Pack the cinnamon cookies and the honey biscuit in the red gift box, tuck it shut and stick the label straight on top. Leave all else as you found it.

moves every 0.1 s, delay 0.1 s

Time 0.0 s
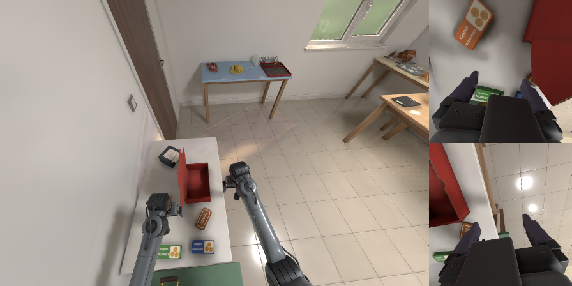C552 R525693322500600500599500511094e554649237 L445700290500600500599500510094e440655200 E495551

hold
R501500501
R503498505502499499500
R506495512506497498500
R509491520509495496500
R512487528512493495500
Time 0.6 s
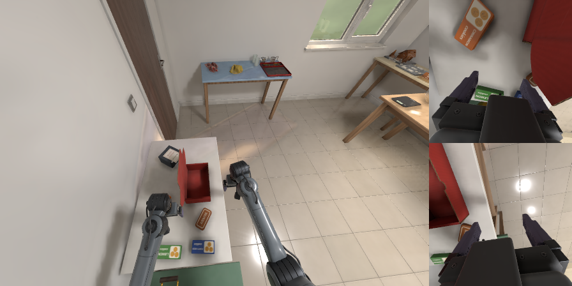C552 R527692325502600504599498513094e555649238 L445700290500600500599500510094e440655200 E495551

R514483534516491494500
R515479537518488493500
R515475539519485493500
R513471540520483493500e534490516
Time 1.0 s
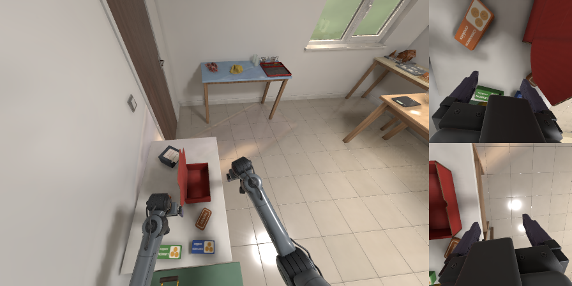C552 R533684339509596527596484524094e565647243 L445700290500600500599500510094e440655200 E495551

R511469537520481492500e539486518
R509469532518478492500e541483516
R506472525516476492500e543479514
R506477516513475492500e545476512
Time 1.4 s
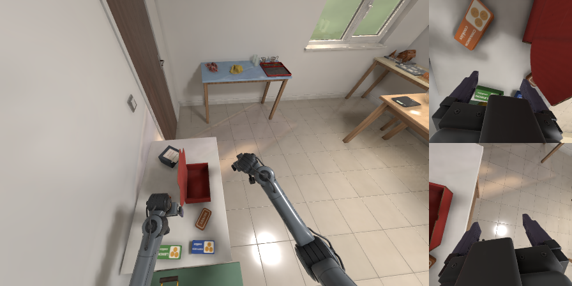C552 R537671356507582557582463544094e581641251 L445700290500600500599500510094e440655200 E495551

R508484506509474491500e545473510
R513491497504475492500e545469509
R519499489499478493500e544466507
R528506482494482493500e542463504
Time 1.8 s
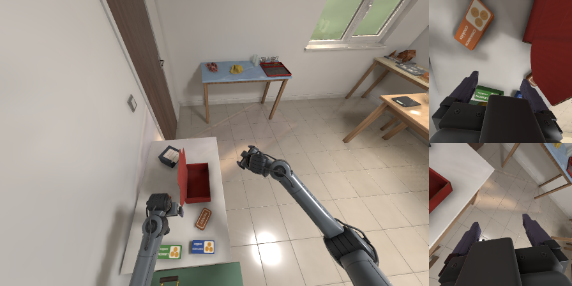C552 R541664359492573568555447564094e602629256 L445700290500600500599500510094e440655200 E495551

R537511474490486494500e540461500
R546513467487490494500e538461495
R553514461484493494500e535462492
R558513456482496494500e531463490
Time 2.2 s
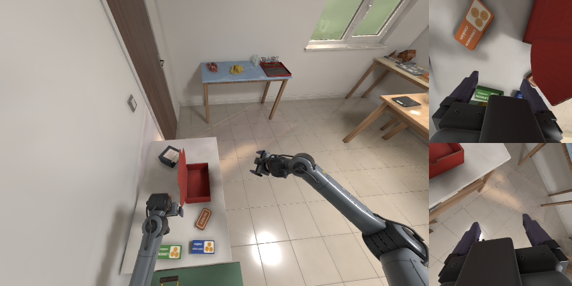C552 R557668348486582555533452581094e620612255 L445700290500600500599500510094e440655200 E495551

R559510453481500495500e528466486
R558506451481503495500e524469485
R554503451481504496500e520472485
R549501453483506497500e516477485
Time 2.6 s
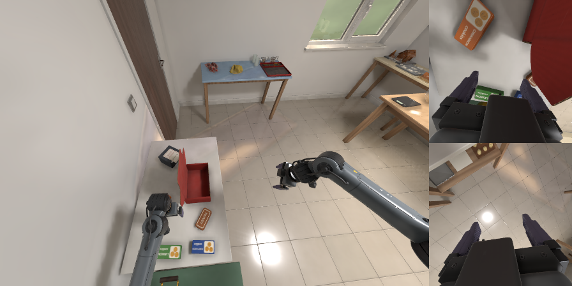C552 R583672328493595530529473592094e633596249 L445700290500600500599500510094e440655200 E495551

R542498457485507497500e514480484
R534497462487506498500e510483488
R526497470490505498500e508487489
R519497478493505499500e505491493
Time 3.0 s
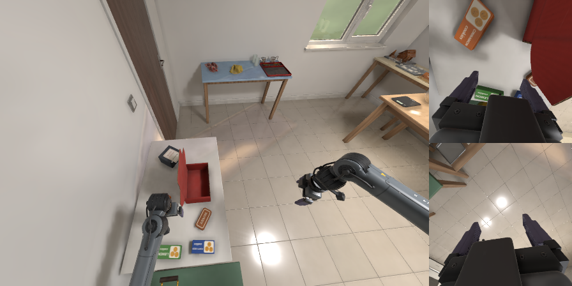C552 R602671308498600508536493593094e639587242 L445700290500600500599500510094e440655200 E495551

R511498486495503499500
R505499494
R501500499499500500500
R500500500
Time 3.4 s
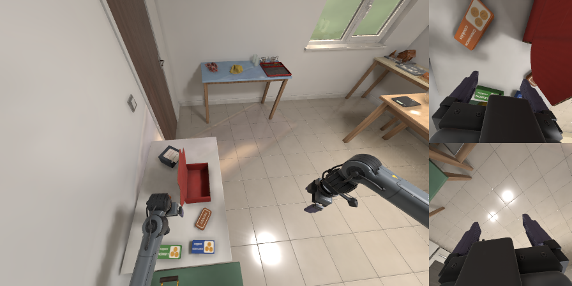C552 R608670302500600500541499591094e641584240 L445700290500600500599500510094e440655200 E495551

hold
hold
R500497500 L500497500
R500491500e500490500 L500491500e500491500
R500483500e500482500 L500482500e500482500
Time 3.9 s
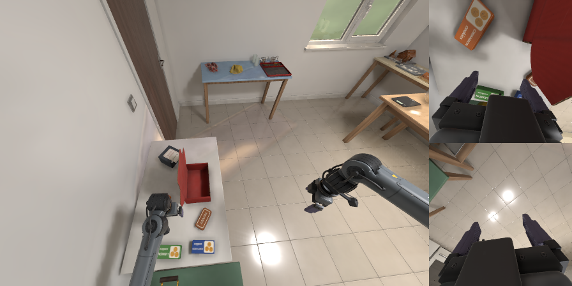C552 R608670301500600500541500591094e641584240 L445699290500600500599500510094e440655200 E495551

R500477501e500478500 L500477501e500479500
R500476500e500479500 L500476500e500480501
R500477500e500480500 L500478500e500480500
R500480500e500480500 L500480500e500480500
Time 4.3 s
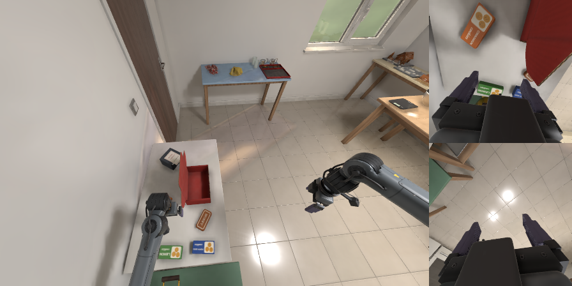C552 R608669302500600500541500591094e641584240 L445698290500600500599500510094e440655201 E495551

R500485500e500481500 L500484500e500480500
R500492500e499487500 L500491500e500485499
R500498500
hold
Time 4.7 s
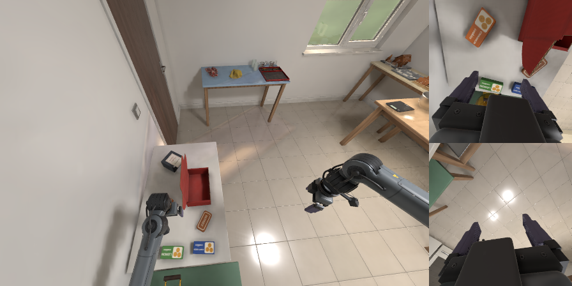C552 R608670302500600500541500591094e641584240 L445699290500600500599500510094e440655200 E495551

hold
hold
L500500500
B500499502
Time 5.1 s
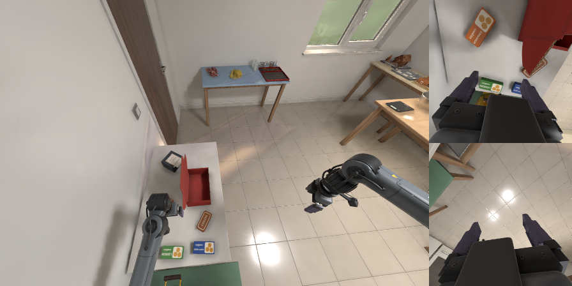C552 R608670302500600500541500591094e641584240 L445700290500600500599500510094e440655200 E495551

B501496507
B503493514
B504490521
B505487527
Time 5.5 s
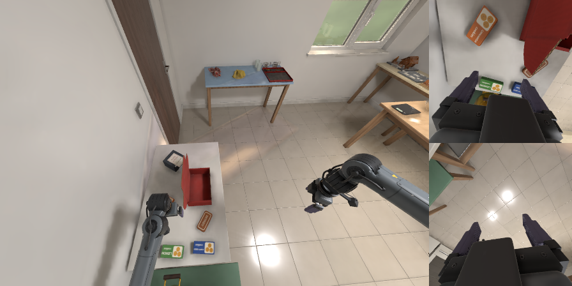C552 R608670302500600500541500591094e641584238 L445700290500600500599500510094e440655201 E495551

B506483533
B508480539
B509478545
B510475550
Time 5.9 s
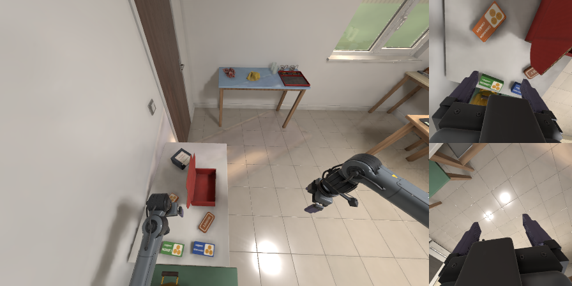C552 R608670301500600500541500591094e641584237 L445700290500600500599500510094e439655201 E495551

B511472555
B512470560
B513469564
B514467568
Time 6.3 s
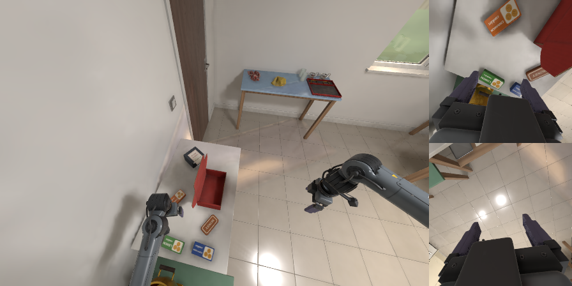C552 R608670302500600500541500591094e640584236 L445700290500600500599500510094e439655201 E495551

B514465572
B515463574
B516462577
B517461579
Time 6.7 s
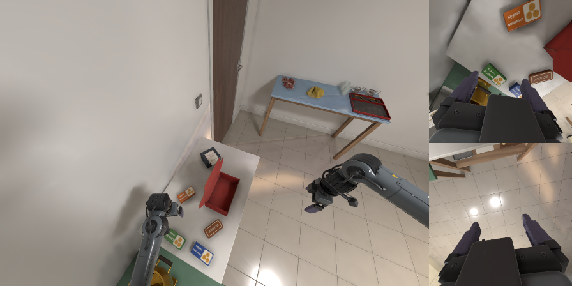C552 R608670301500600500541500591094e640584235 L445700290500600500599500510094e439655201 E495551

B517461581
B517460581
B517460582
B517460582
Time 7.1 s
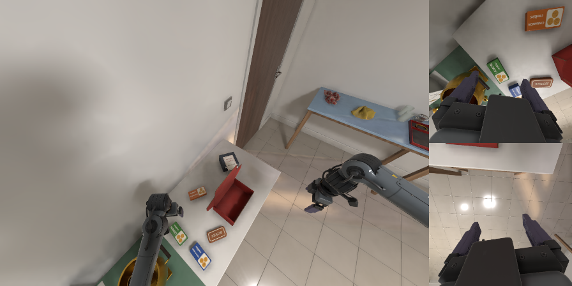C552 R608670301500600500541500591094e640584235 L445700290500600500599500510094e438655201 E495551

B517460581
B517460580
B517461579
B516463576
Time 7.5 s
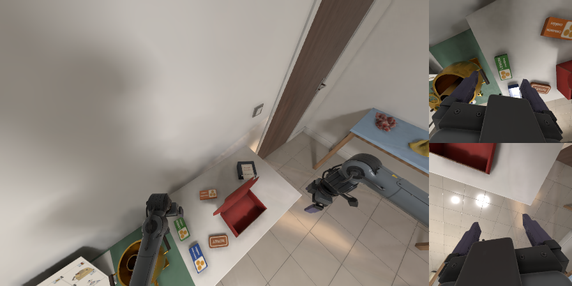C552 R608670302500600500541500591094e640584235 L445700290500600500599500510094e438655201 E495551

B515464574
B515465571
B514467567
B513469563
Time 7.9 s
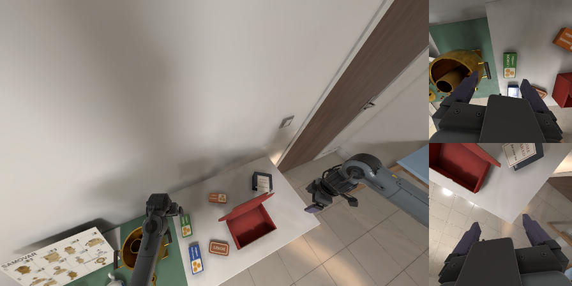C552 R608670302500600500541500591094e640584236 L445700290500600500599500510094e439655201 E495551

B512471558
B510474553
B509476549
B508478544
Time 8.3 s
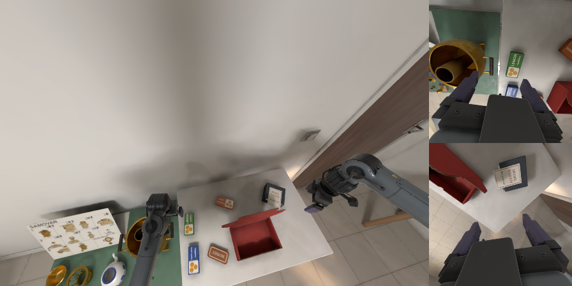C552 R608670302500600500541500591094e641584237 L445700290500600500599500510094e439655201 E495551

B507481537
B506485531
B505488525
B504491519
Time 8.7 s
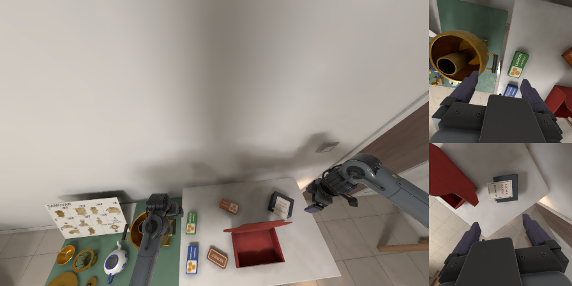C552 R608670302500600500541500591094e641584238 L445700290500600500599500510094e440655201 E495551

B502494512
B501497505
hold
hold
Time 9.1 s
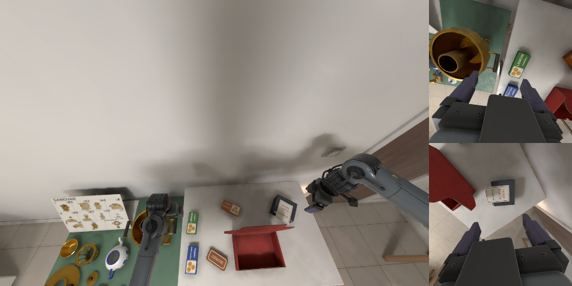C552 R608670302500600500541500591094e641584240 L445700290500600500599500510094e440655200 E495551

hold
hold
L500499502
L498497507503502502500
L497493514506504504500
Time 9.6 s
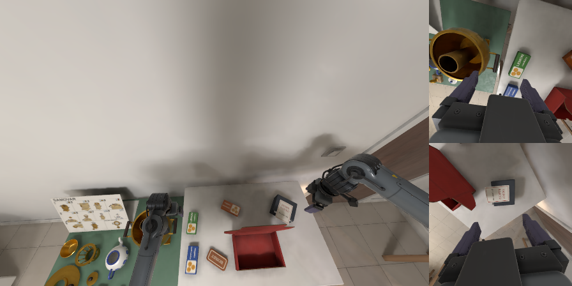C552 R608670302500600500541500591094e641584240 L445699291500600501600500510094e440655201 E495551

L496487522509506506500
L495482531513508508500
L497477536516510509500
L500473539518513510500
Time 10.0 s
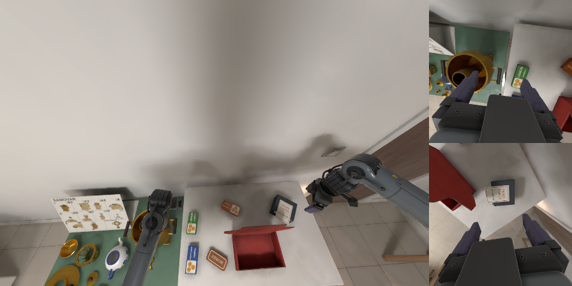C552 R608670302500600500541500591094e641584240 L443693302490598518599511500094e433654204 E495551

L505471539519515510500
L510470536520518509500e464488516
L515473530519521508500e460484517
L518478521516523506500e457479517
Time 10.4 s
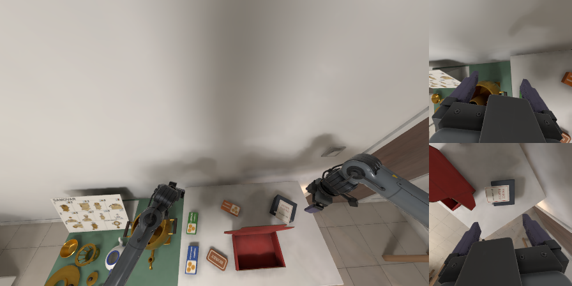C552 R608670302500600500541500591094e641584240 L446680319484586549594529481094e417650211 E495551

L519486510512525505500e456475515
L516496496507525505500e456472513
L510507483502524504500e457468510
L500516472496523503500e458465506
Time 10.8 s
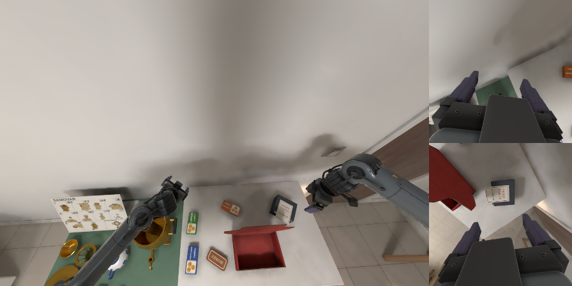C552 R608670302500600500541500591094e641584240 L453675321498576565578541454094e397638219 E495551

L489523461490520503500e460462504
L477528452486516504500e463461501
L466529445482512504500e466461497
L458526441480508504500e470462494
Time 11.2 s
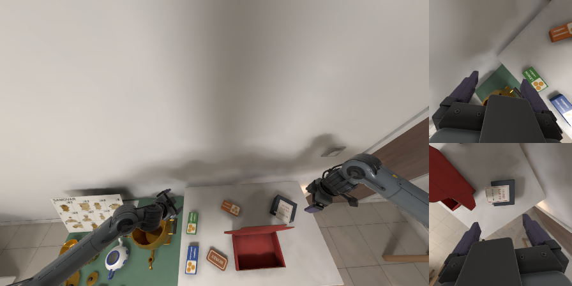C552 R608670302500600500541500591094e641584240 L447686302510586551560536428094e379622220 E495551

L453521440479504505500e474464491
L452515440479501505500e479467490
L455510444480499504500e483471490
L459506449483497504500e487476490
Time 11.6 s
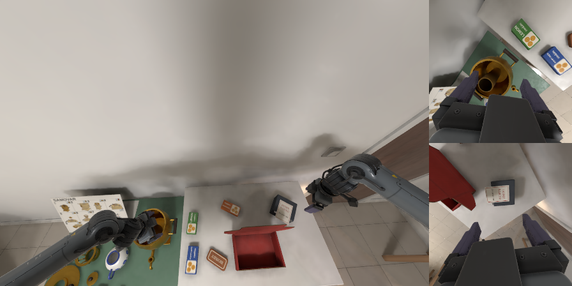C552 R608670302500600500541500591094e641584240 L427694276506597522554515417094e368606216 E495551

L466502457486497504500e490481491
L475500466488497503500e493486494
L483499478492497502500
L491499489496498501500
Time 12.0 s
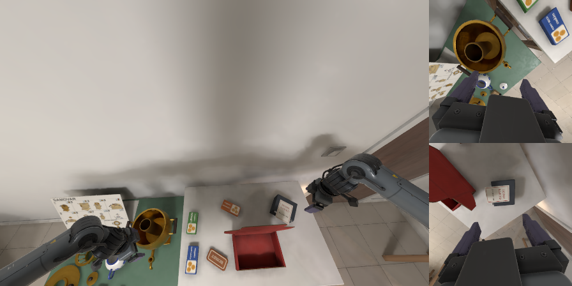C552 R608670302500600500541500591094e641584240 L413695258501600502558501418094e363596212 E495551

L498500496
hold
hold
hold
E496502
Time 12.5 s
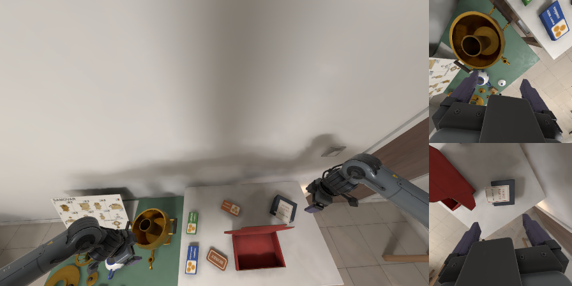C552 R608670302500600500541500591094e641584240 L412695256500600500559500419094e362595211 E495551

E476510
E445524
E414538
E393547
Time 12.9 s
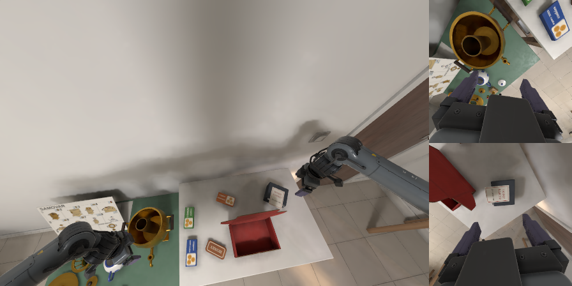C555 R597669317500600500528500596094e638583260 L409693245500600500569500428094e366594193 E487555

E390548
E406541
E438527
hold
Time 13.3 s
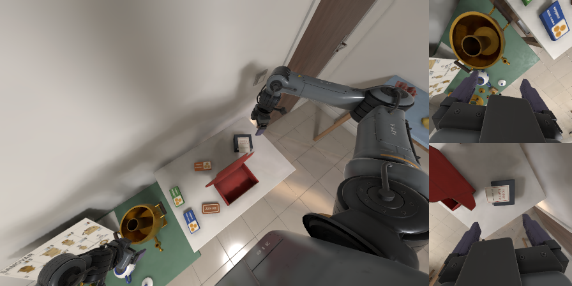C566 R550666354500600500483500599094e612580321 L412690208500600501594500465094e396591142 E461566

hold
hold
hold
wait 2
R488510493500485500483
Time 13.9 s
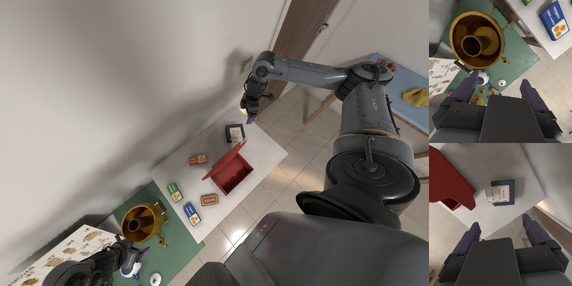C568 R542665358500600500476500597094e606579329 L414690202500600501596500472094e403590136 E457568

R477520485500471500500e483508507
R472523482500466500500e479510508
R473521484500466500500e479512507
R473522483500466500500
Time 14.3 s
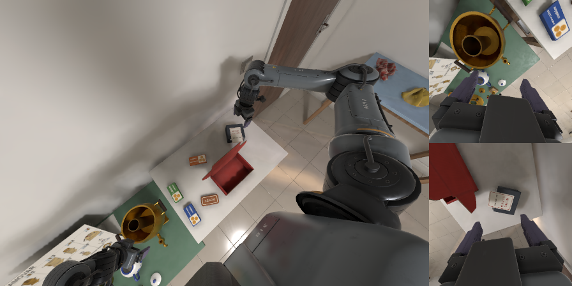C568 R532673352500600500438500579077e597584332 L414690202500600501596500472094e403590136 E457568

R473522483501466500500
R473523482500467500500
R473522483500467500500
R473522484500466501500
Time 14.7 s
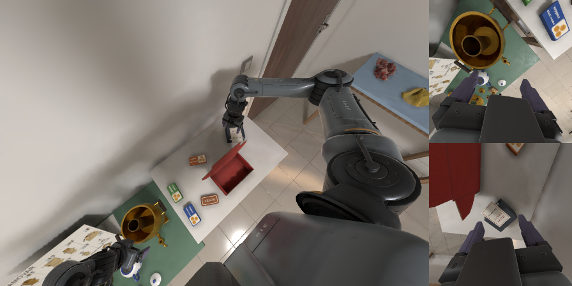C568 R522682345501600500410501543077e589589334 L414690202500600500596500472094e403590136 E457568

R473522483500466501500
R474522483500466500500
R473523483500466500500
R473522483501466500500
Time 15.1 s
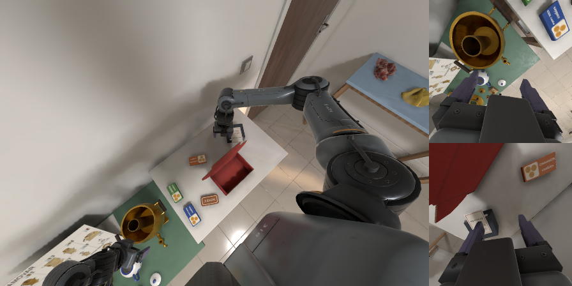C568 R510692337500600499400500491077e577596334 L414690202500600501596500472094e403590136 E457568

R473522483501466500500
R473522483500466500500e469508497
R473522483500466500500e469508495
R473522484500467501500e471512492
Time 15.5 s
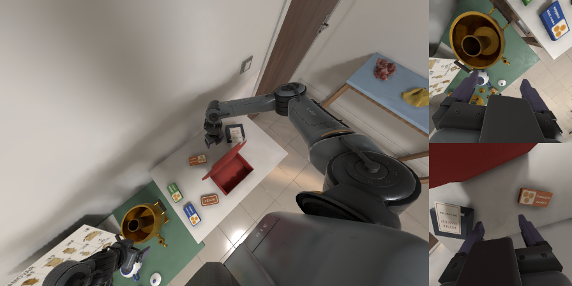C568 R498703330501600500418500442077e563601333 L414690202500600501596500472094e403590136 E457568

R474522483500467501500
R474522483500466500500
R472521483500466500500
R472522483500466500500
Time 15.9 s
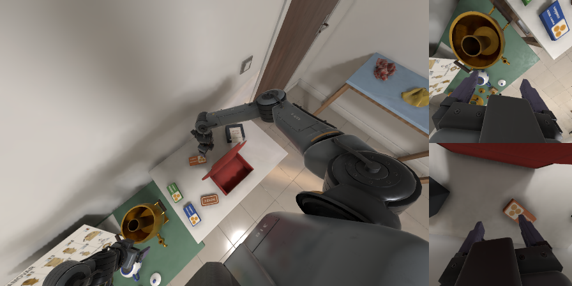C568 R486713322500600500458500409077e549606329 L414690202500600500596500472094e403590136 E457568

R474523483500467500500
R477526485500470501500
R481528488500475501500
R490518493501486500500
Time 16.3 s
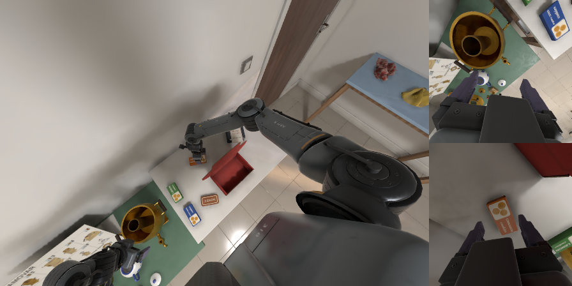C568 R473725314500600500512500401077e530611318 L414690202500600500596500472094e403590136 E457568

R497506497
R500500501
hold
L500500499499500500500
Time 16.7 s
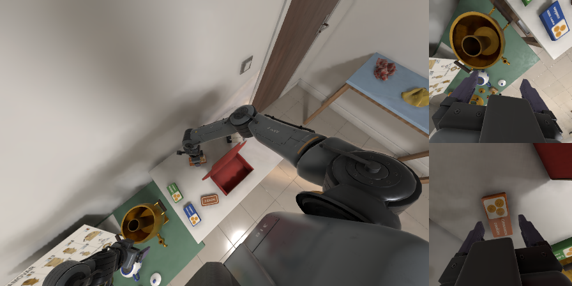C568 R471728313500600500520500402077e528612317 L414690202500600501596500472094e403590136 E457568

hold
R500505502500499500500
R499513503500498500500
R499518501499498500496
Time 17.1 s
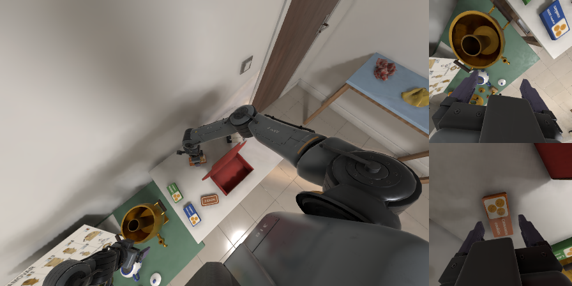C568 R471729313500600501520500402077e528612316 L414690202500600500596500472094e403591136 E457568

R499519500
R500516500
R500512500
R500507500501500500496
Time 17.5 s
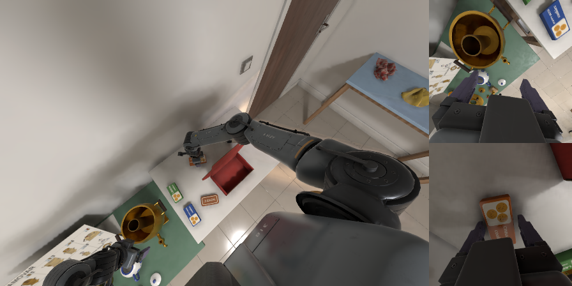C568 R471737314500600499522499402073e524616311 L414690202500600500596500472094e403591136 E457568

hold
R500500501500500500497
R500500501
R500500500500500500496
